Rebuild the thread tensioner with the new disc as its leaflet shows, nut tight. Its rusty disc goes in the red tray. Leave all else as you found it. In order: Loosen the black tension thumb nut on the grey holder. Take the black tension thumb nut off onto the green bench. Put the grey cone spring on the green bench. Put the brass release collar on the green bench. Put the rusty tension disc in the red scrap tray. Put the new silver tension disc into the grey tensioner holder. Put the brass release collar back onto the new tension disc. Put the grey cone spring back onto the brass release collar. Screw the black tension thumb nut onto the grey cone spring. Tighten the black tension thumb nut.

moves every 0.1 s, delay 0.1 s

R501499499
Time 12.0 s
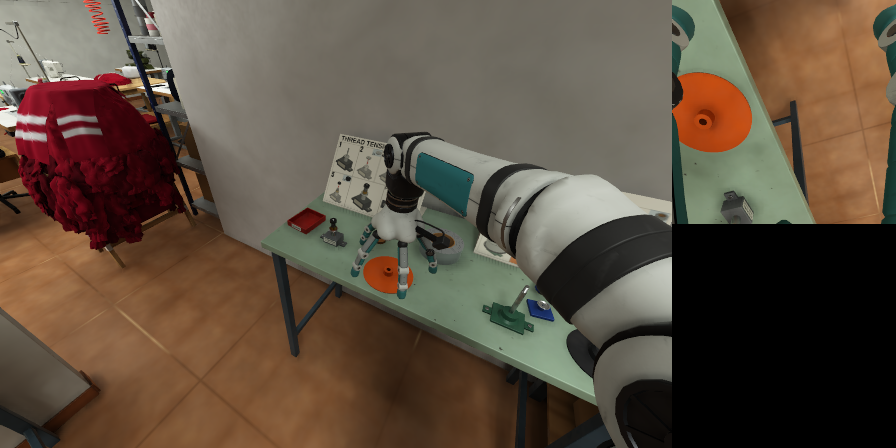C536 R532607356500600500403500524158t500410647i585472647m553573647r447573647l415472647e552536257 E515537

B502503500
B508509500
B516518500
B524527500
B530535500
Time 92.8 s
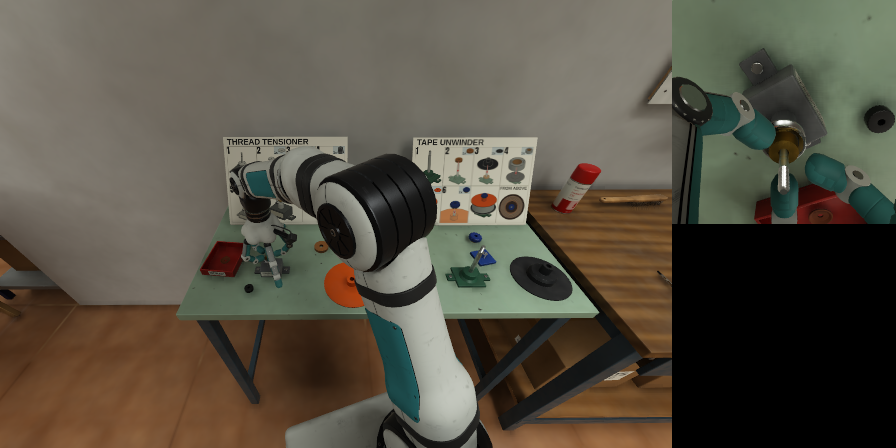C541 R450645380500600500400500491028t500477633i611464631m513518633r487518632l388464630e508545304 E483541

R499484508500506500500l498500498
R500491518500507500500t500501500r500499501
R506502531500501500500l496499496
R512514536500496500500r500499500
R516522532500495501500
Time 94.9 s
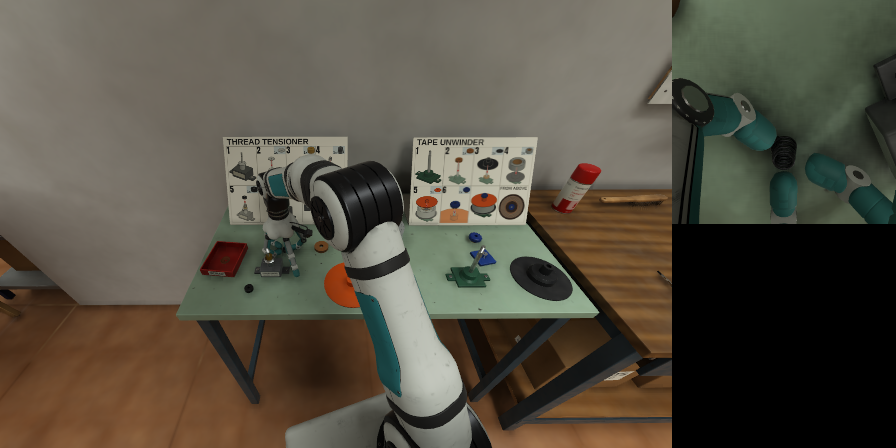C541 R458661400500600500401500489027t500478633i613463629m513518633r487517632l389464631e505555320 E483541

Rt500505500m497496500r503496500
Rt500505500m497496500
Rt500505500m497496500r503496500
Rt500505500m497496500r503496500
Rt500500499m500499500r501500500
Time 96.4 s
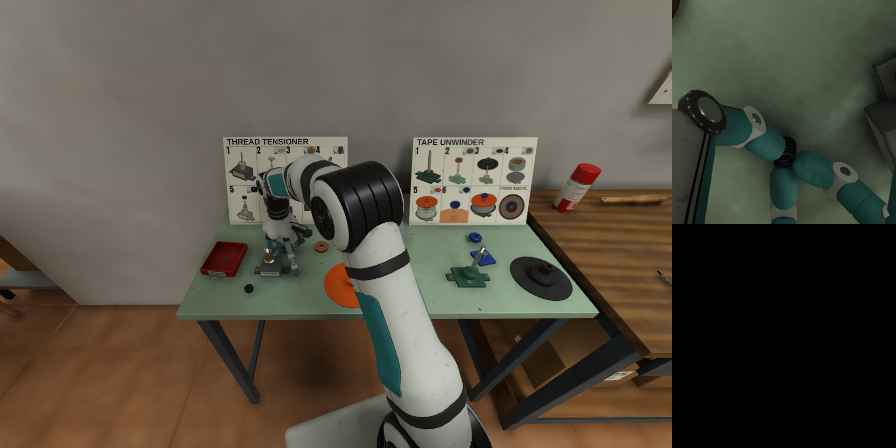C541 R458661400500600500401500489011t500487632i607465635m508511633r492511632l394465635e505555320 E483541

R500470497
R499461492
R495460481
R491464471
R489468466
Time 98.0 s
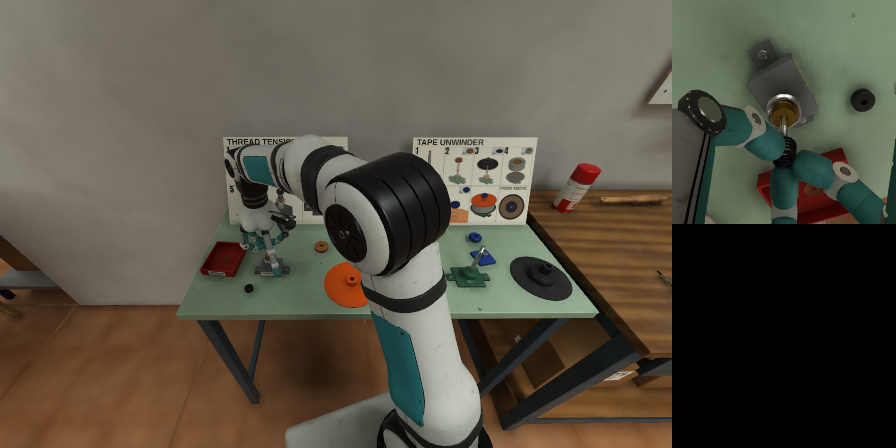C541 R450635380500600500401500489011t500487632i606465635m508511633r492511632l398467638e510544302 E483541

R501505499
R501506499
R501511500
R501515500
R501514499
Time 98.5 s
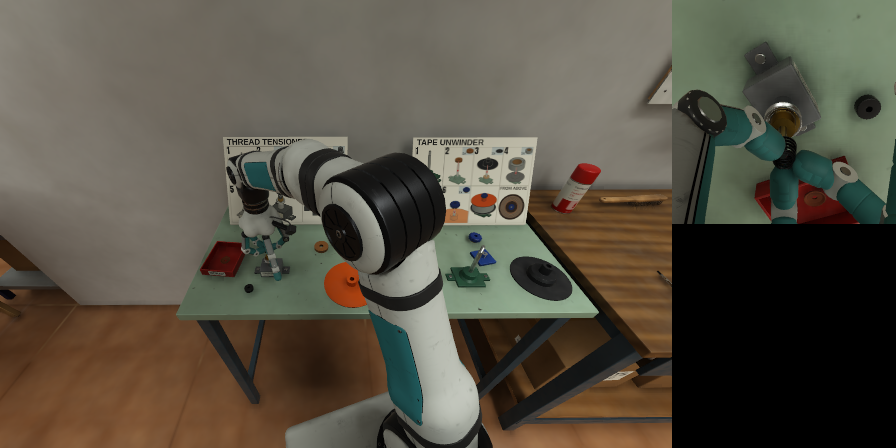C541 R450640380500600500401500489011t500487632i606465635m508511633r492511632l398467638e509544303 E483541

R501510499m499499499r501500500
R502504499500501500500t500501500r501500500
R501500500500502500500t500499500m500501500r499500500
Rm501501500r499501500
R501499499t500498500m501501500
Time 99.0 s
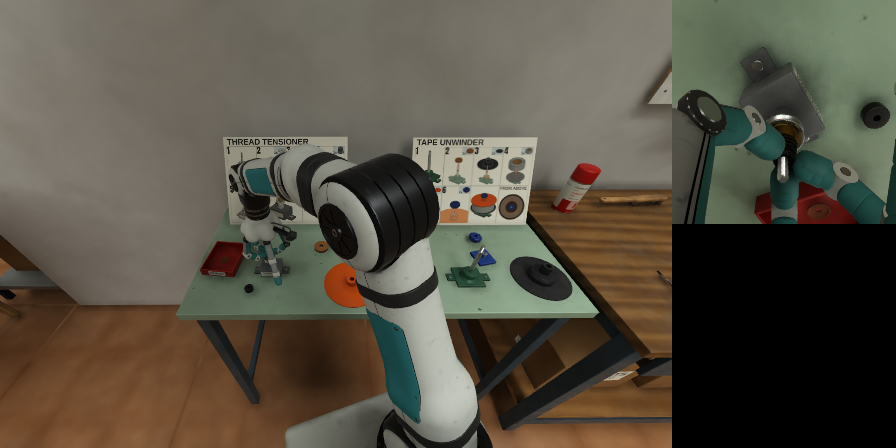C541 R450644380500600500400500490012t500486632i606465635m508512633r492512632l398467638e508545304 E483541

Rm501501500r499501500
Rt500497500m502503500r498503500
Rt500494500i503499497m504505500r496505500l495498496
Ri505499496r497504500l492497494
R501498500i504499496l492497493
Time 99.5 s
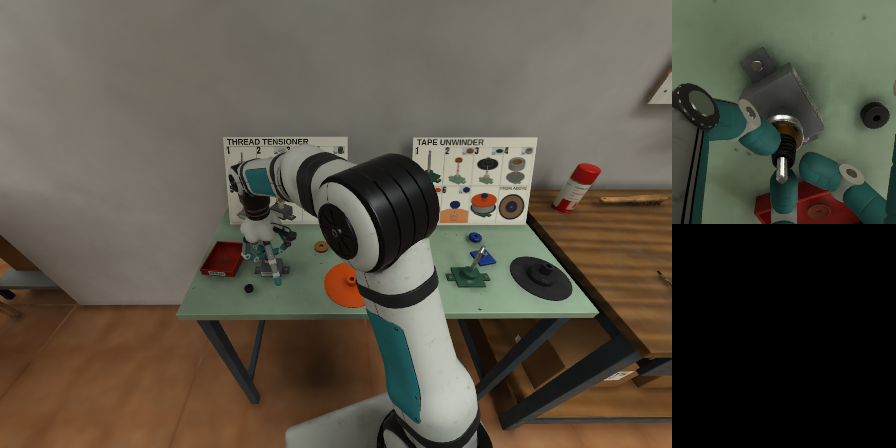C541 R450644380500600500400500491022t500481632i606465635m511516632r489515632l396466636e508545304 E483541

R501491500l494498495
R501484498t500499500i504499496
R497481492500497500500i502499498l498499498
R490485485500493500500t500498500m501501500r499502500l499500499
R483501477500489500500t500496500m502503500r497504500
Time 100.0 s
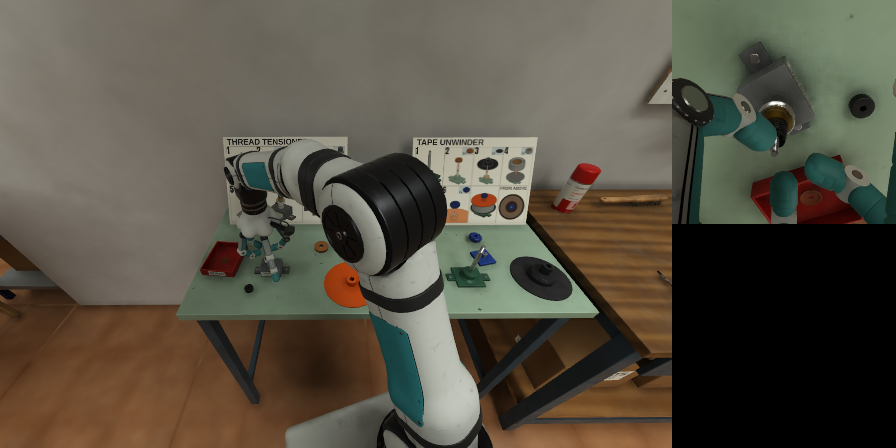C541 R449638378500600500401500487027t500478632i607465635m513517633r488517632l388464630e509544302 E483541

R479518471500487500500m502503500
R479527469500486500500
R481527472500488501500
R488526482500492501500
R495525492
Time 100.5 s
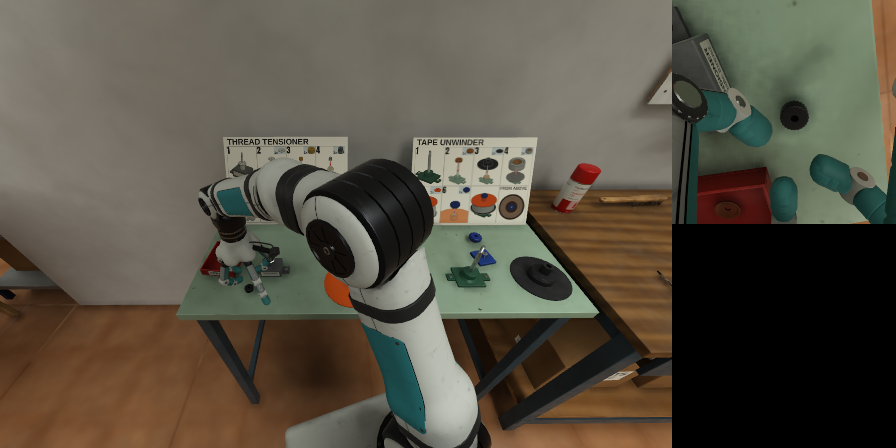C541 R438649364500600500406500466035t500475632i606465635m515520633r485521632l387464629e505544299 E483541

R500519498500499500500
R501511499
R502504499
hold
R501499500
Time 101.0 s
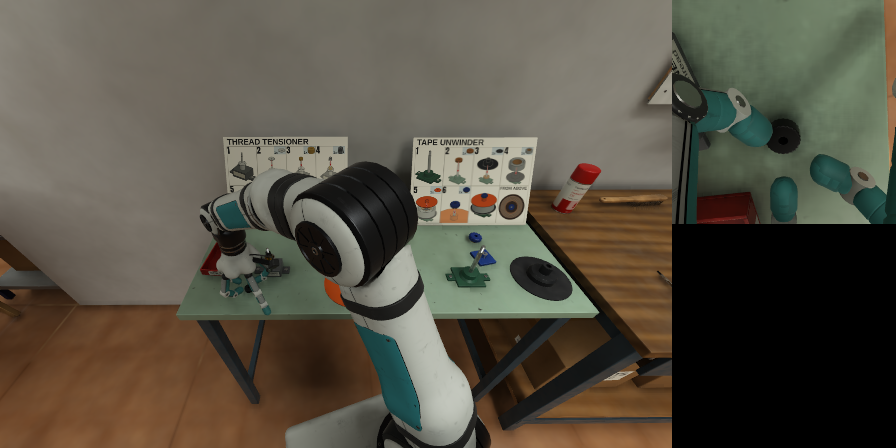C541 R437656363500600500407500464035t500475632i606465635m515520633r485521632l387464629e502546300 E483541

hold
R501500500
R501506499
R501512499
R501512499
R501508500
hold
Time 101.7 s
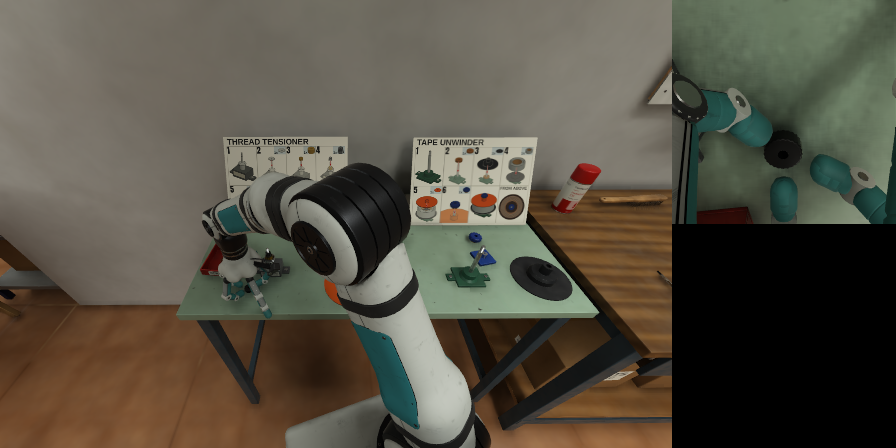C541 R437661363500600500407500464035t500475632i606465635m515520633r485521632l387464629e501547302 E483541

R501500499
R501499499t500502500i506498494m499498500r501499500
Rt500505500m497496500r503496500
Rm497496500r505493500
Rt500504500m497496500r503496500
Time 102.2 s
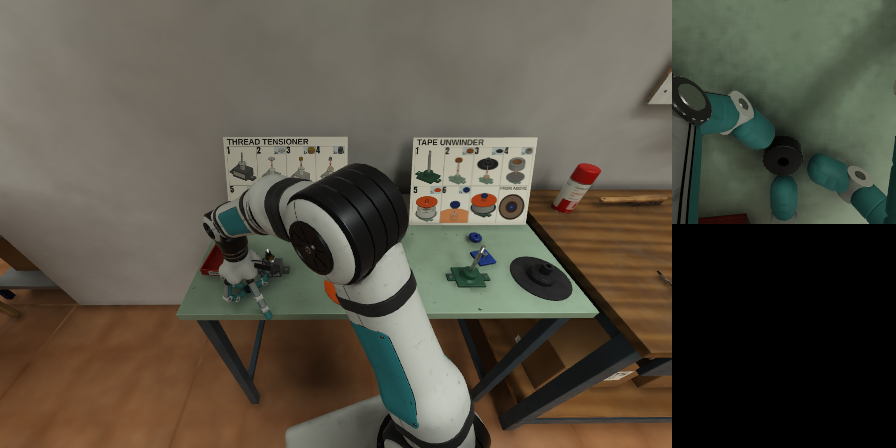C541 R437662363500600500407500464029t500478632i608465634m513518633r486519632l387464629e501547302 E483541

Rt500504500m497496500r503496500
Rt500504500m497496500r502497500
Rt500500499m499499499r501499499
Rt500500499i503499498m499499498l503501503
Ri501500499l506502505
Rt500502499m499498499r501498499
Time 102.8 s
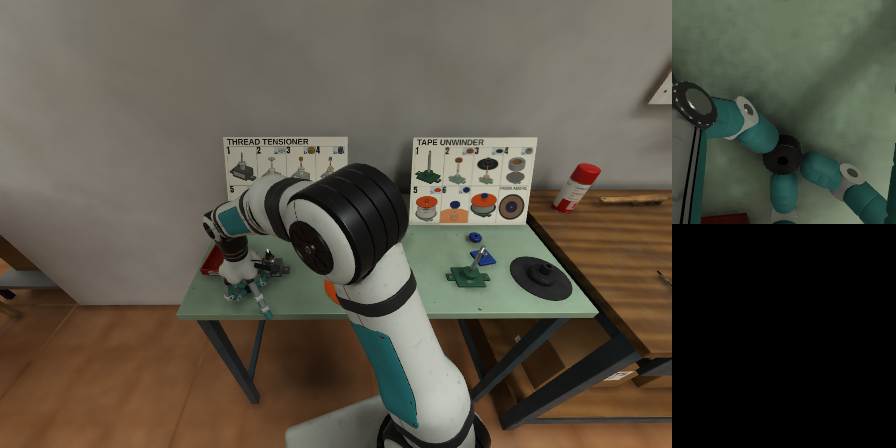C541 R437662363500600500407500464022t500480633i609464633m511515633r489515633l388464630e501547302 E483541

Ri498501502l505501504
Ri496501503l504501503
hold
R501498500t500502499i498501501l503501502
R501491500i498501502
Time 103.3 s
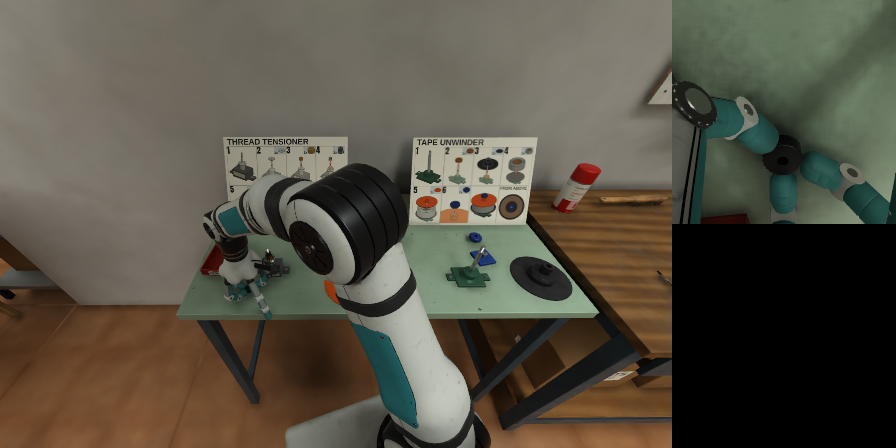C541 R437662363500600500407500464021t500480632i605466636m511515633r489515632l396466636e501547302 E483541

R501481499
R502467500500499501500
R504457503500497500500i501500499
R511457513500489500500i503499497
R518462523500480500500
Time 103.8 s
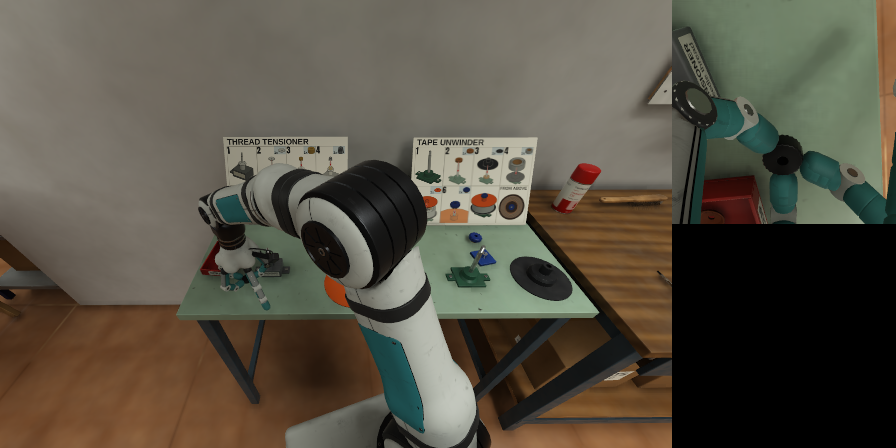C541 R438647364500600501408500460021t500481632i604466637m511515633r489515632l397467637e506544298 E483541

R523469529499476500500i499500500
R524475529500475500500i497501502
R521484525500479500500
R516492518500484499500
R509501509500491499500
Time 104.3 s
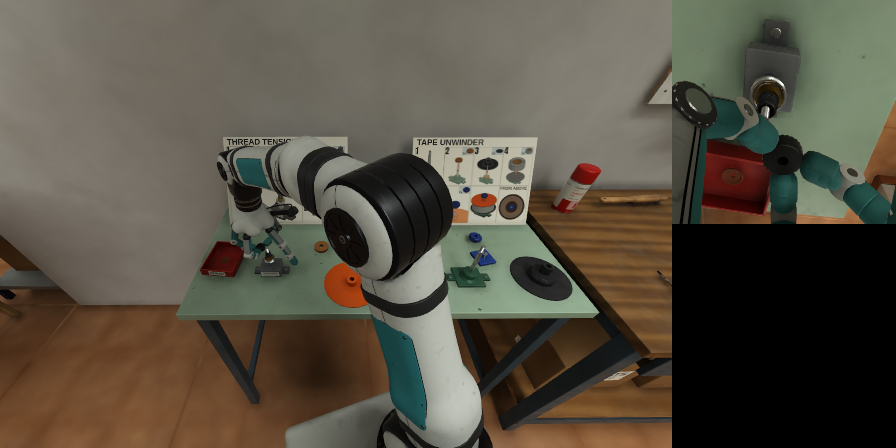C541 R448634377499600500430499429021t500481632i604466636m511515633r489515632l397467637e510543300 E483541

R503506502501497500500
R501505500
hold
hold
hold
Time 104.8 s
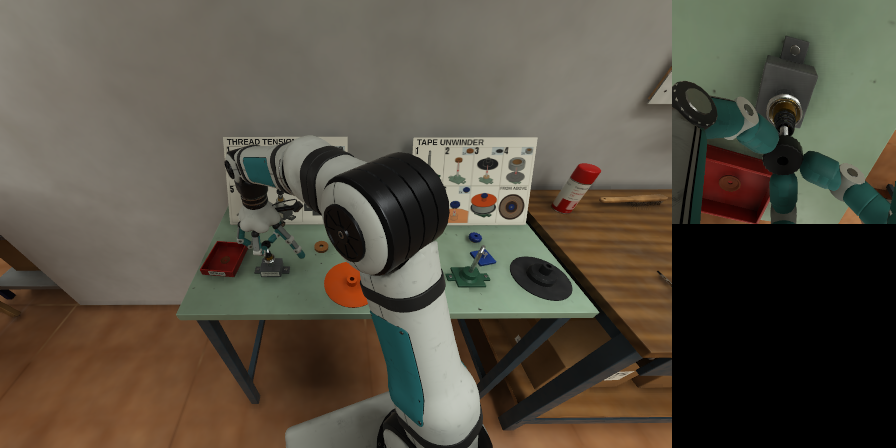C541 R450636380500600500436500423021t500481632i603467637m511515633r489515632l397467637e510544302 E483541

R502501499
R501504498
R501505499
R501505499
R501506500
R501506499
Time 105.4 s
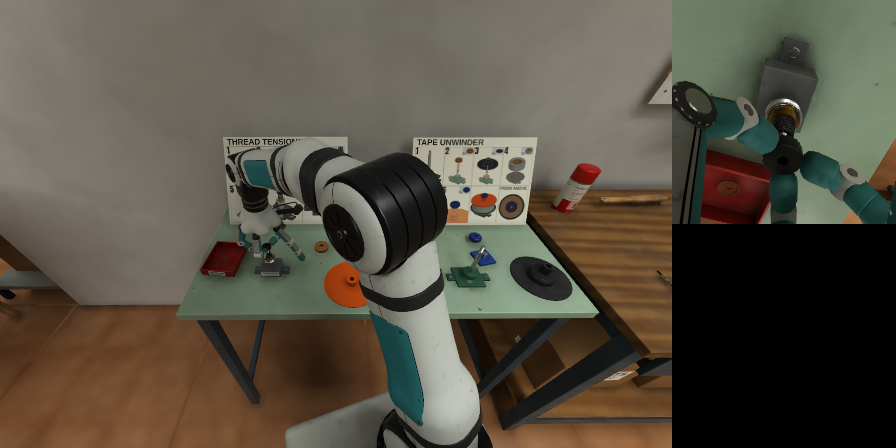C541 R450638380500600500436500423021t500481632i603467637m511515633r489515632l397467637e509544302 E483541

R501504499
hold
hold
R501500499500522500500t500504498i498501502m498497498r501498499l502501501
R501500499500543500500t500504497i494502504r502497498l506502504
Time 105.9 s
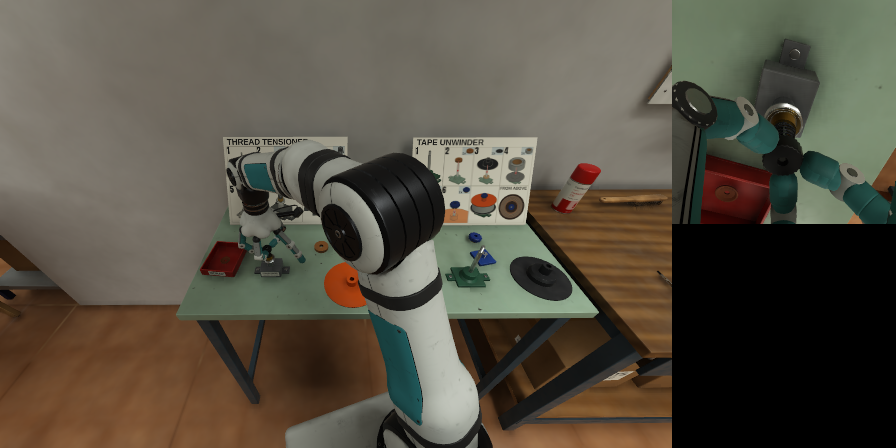C541 R450640380500600500436500423021t500481632i603467637m511514633r489514632l397467637e509544303 E483541

R502500499500551500500i494502504l506502504
R502499499500552500500i493502504l506502504
R501499499500552500500i493502504l506502504
R501499499500552501500i494502503l507502504
R502499499500552501500i495502503
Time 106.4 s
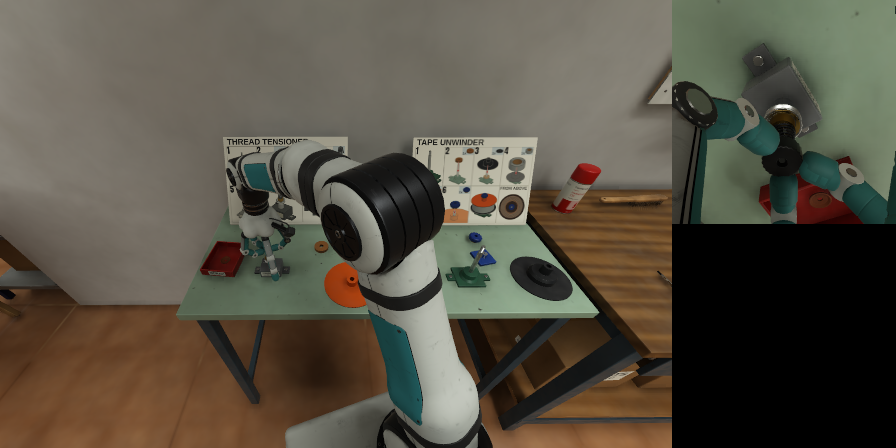C541 R450640380500600500400500503020t500481632i595469642m510514632r489514632l405469642e509544303 E483541

R502499499500551500500
R502499499500551500500
R501499499500552500500
R502499499500552500500
R502499499500552500500
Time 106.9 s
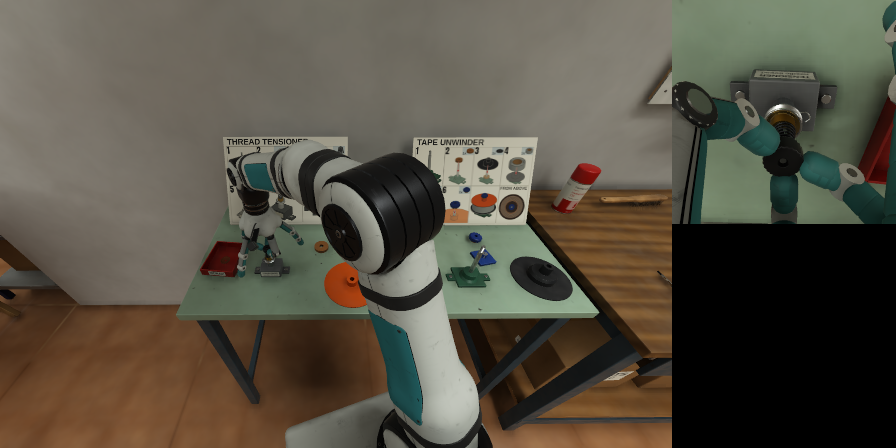C541 R450640380500600500446500584020t500482631i590471645m511514633r489515632l410471645e509544303 E483541

R501499498500552501500
R501499498500552501500
R501499499500552500500
R501499499500551500500
R501499498500551500500
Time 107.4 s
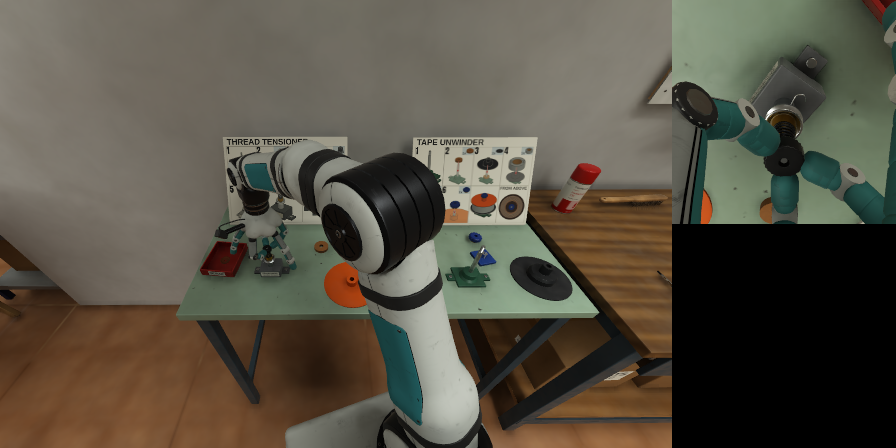C541 R450640380500600500540500592020t500482631i590471645m511515633r490515632l410471645e509544303 E483541

R501499498500552500500t500503499i499500500m497497497r501496498l501500500
R501499499500552500500
R501499499500552501500
R501499499500552501500
R501499499500551500500
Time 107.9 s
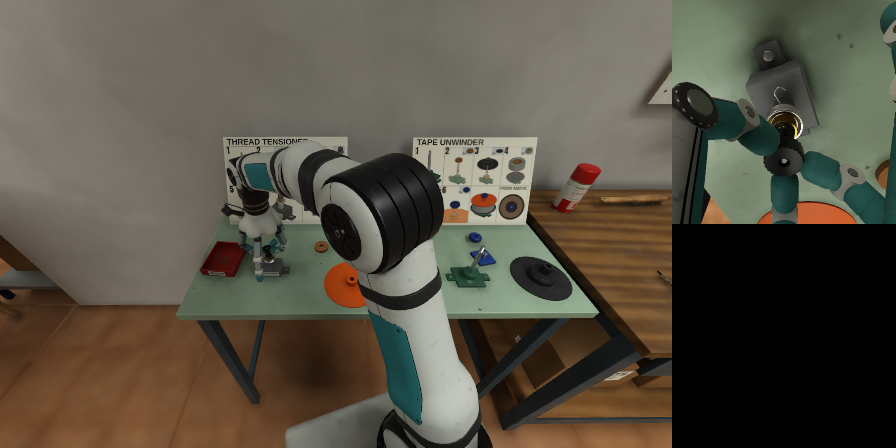C541 R450640380500600500598500519020t500482632i589471645m511515632r490515632l411471645e509544303 E483541

R501499499500551500500
R501499499500548500500
R501499499500530500500
R501499499500511500500
hold
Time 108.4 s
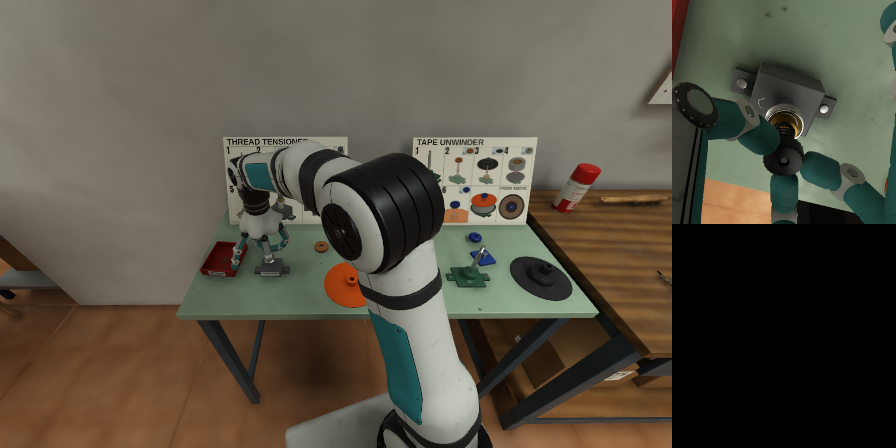C541 R450640380500600500580500440020t500482632i589471645m511514632r490515632l411471645e509544303 E483541

hold
R501499499501499500500t500502499m497498499
R501499499501498500500t500501500m499499500r500499500
R501499499500498500500t500499500m501500500r500501500
R501499499500495500500
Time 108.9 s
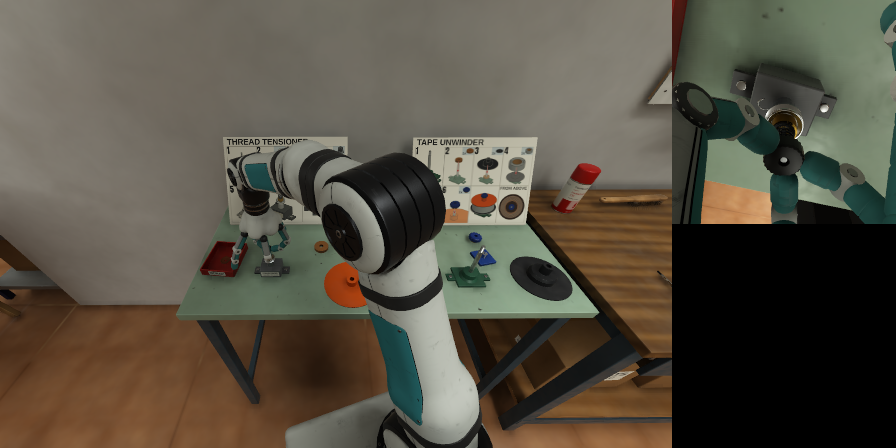C541 R450640380500600500580500439021t500481632i589471645m511515633r490515632l411471645e509544303 E483541

R501500499500477500500t500499499m500501499r499501499
R501501499500458500500t500499500m500501500r499501500
R501501500500450500500t500497500m502503500r498503500
R501501500500449500500t500497500
R501500500500448500500t500498500
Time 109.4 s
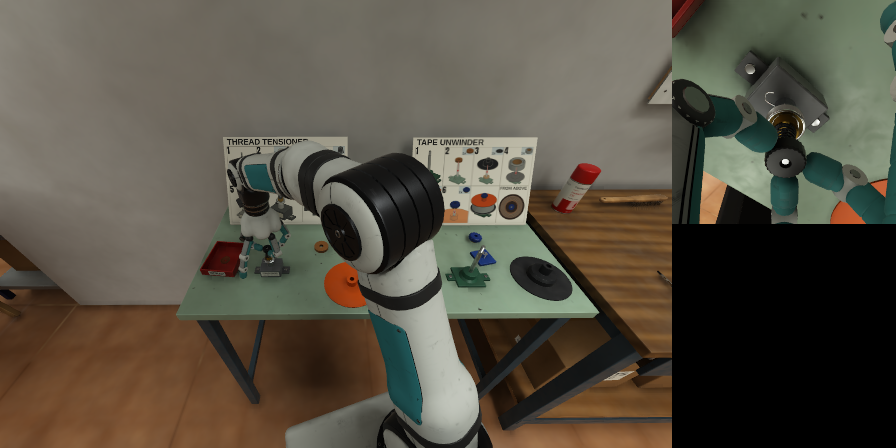C541 R450641380500600500599500488025t500479632i589471645m512517633r488516632l411471645e509544303 E483541

R501499499500448500500i511496494r499501500l489497494
R501499499500448500500i513496492r499501500l487496492
R502499499500448500500i513496492l487496492
R502499500500449500500i512496491l489496492
R501499500500449501500i509497493l491497494
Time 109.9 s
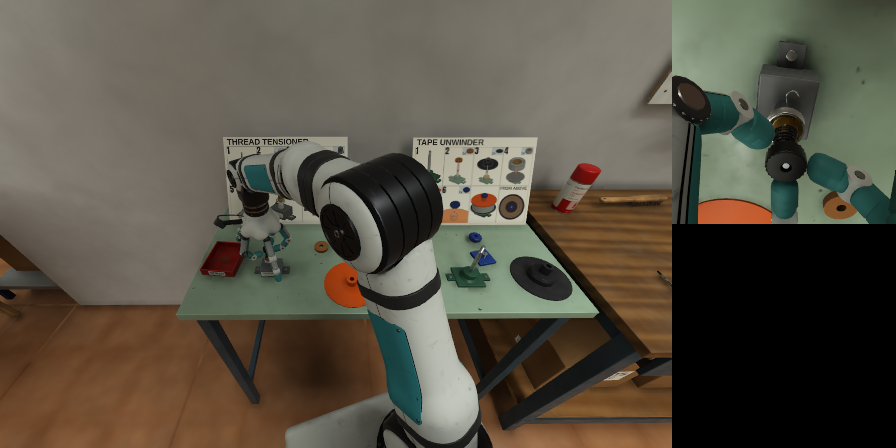C541 R450641380500600500565500576030t500477632i601467638m514518633r487519632l399467638e509544303 E483541

R501499500500448500500i507497494l493498494
R501499499500448500500i505498496l495499496
R501499499500449500500l498499498
R502499499500449500500i502500498l496499496
R501499500500448500500l497499497
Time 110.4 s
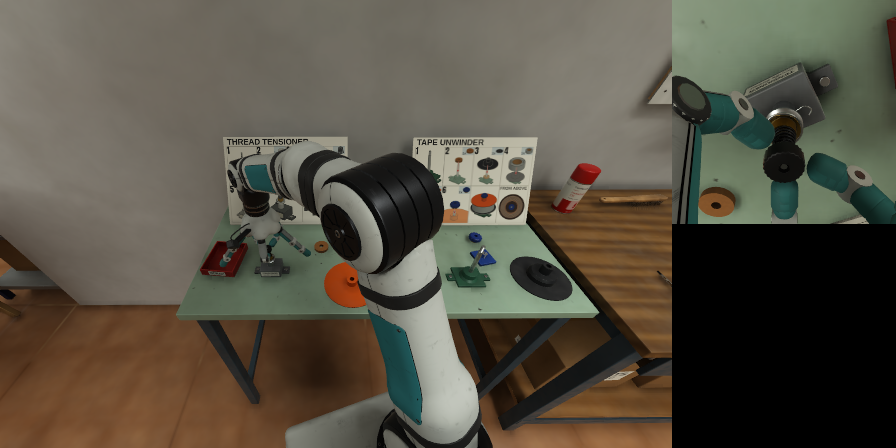C541 R450641380500600500475500597030t500477632i612463630m514518633r487519632l390464632e509544303 E483541

R501499500500448500500
R501499499500448500500l497499497
R501499499500449500500
R501498499500449500500i500500501
R501499499500448500500l498499498
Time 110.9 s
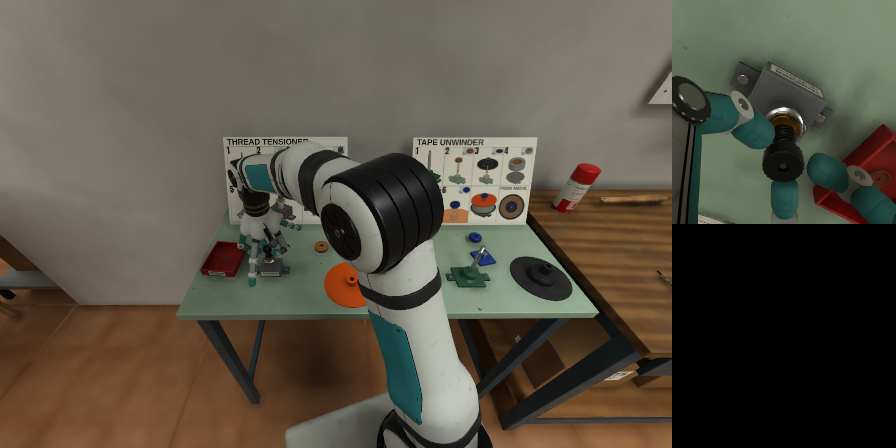C541 R450641380500600500403500524030t500477632i612464629m514518633r487519632l388464630e509545303 E483541

R501499499500448500500i500500501
R501499500500449500500
R501499500500449500500
R502499499501448500500i501499499
R502499499501448501500i502499498
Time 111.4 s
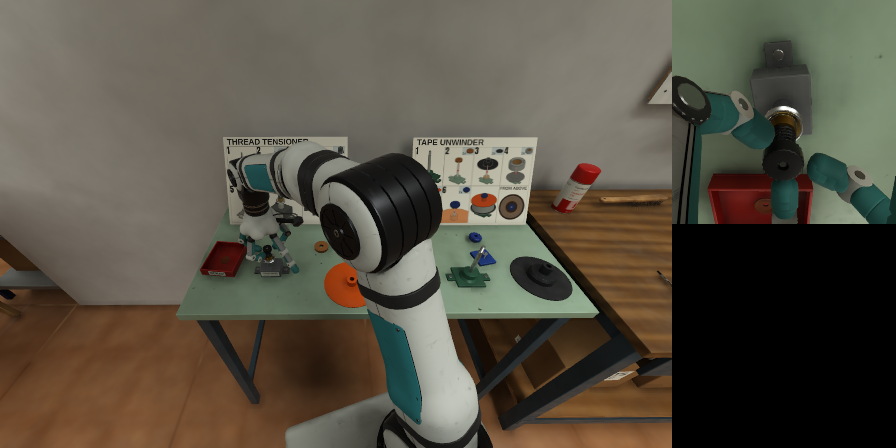C541 R450641380500600500419500441030t500477632i611464631m514518633r487519632l387463629e509545303 E483541

R501498499500448500500
R501499500500449500500i501500499
R501499500500449500500
R502499499500449500500
R501499499500462500500t500504500m497497500r502497500
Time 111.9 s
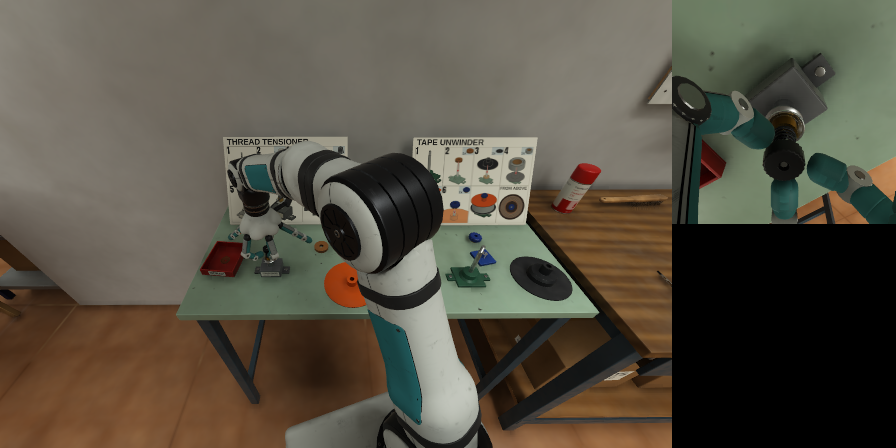C541 R450641380500600500504500400030t500477632i613463629m514518633r487519632l387463629e509545303 E483541

Rt500505500m497496500r502496500
Rm497496500r502496500
R501499499500502500500t500504500m497496499r503496500
R502499499500503500500t500500499m499499499r500500499l501500500
Rt500502498i497501503m498498498r501499499l502501502
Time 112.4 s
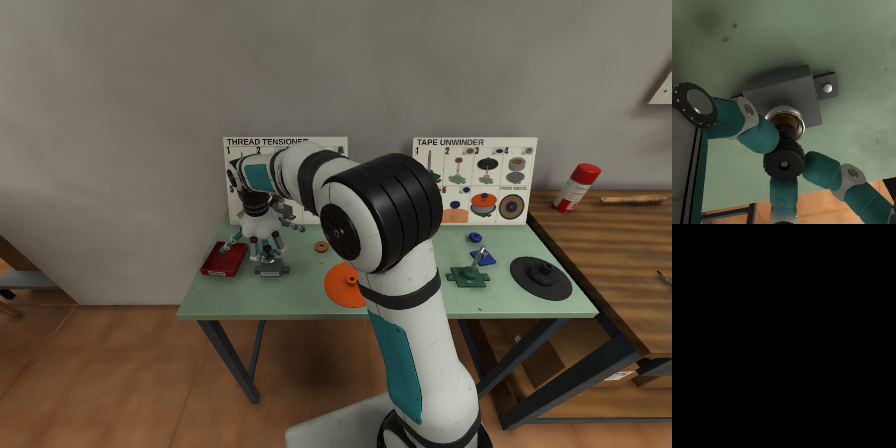C541 R450641380500600500536500407022t500481633i613463629m511515633r489515633l387463629e509545303 E483541

R501499499500515501500t500504497i494502505m498497497r501498498l506502505
R501499499500535501500t500503498i494502505m499498498r501499499l506502505
R501498499500548500500t500504498i494502505m498497498r501498499l505502504
R501498499500551500500i494502505l503501502
R501499499500552500500i494502505l501501501
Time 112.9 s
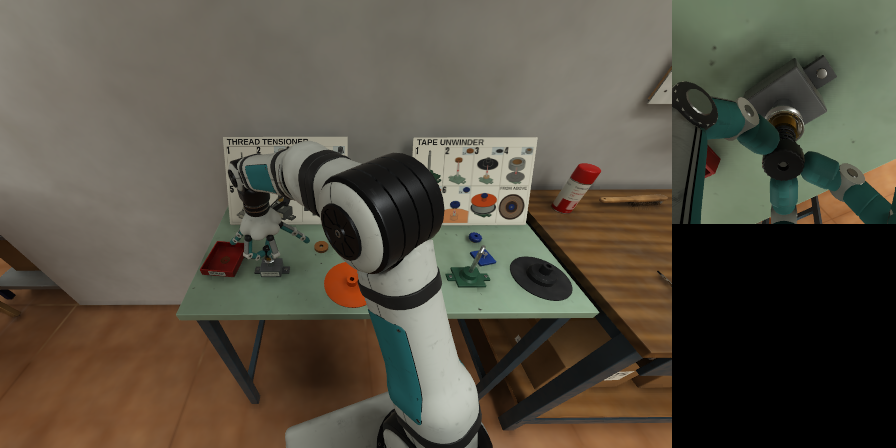C541 R450641380500600500491500400021t500481632i607465634m511514632r489515632l397467638e509544303 E483541

R502499499500552500500i494502504l501500500
R502499499500552500500i494502504
R501498499500551500500
R501498499500551500500i495502503r502498498
R501499499500552500500
